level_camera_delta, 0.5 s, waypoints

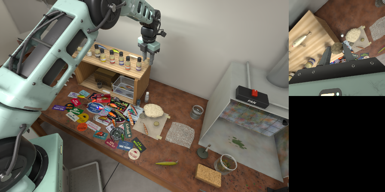R 59 435 691, 7 100 7, 71 0 -71, 38. Camera 740, 6 72 69, 100 -9 0

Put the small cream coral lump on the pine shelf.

R474545564500500500494
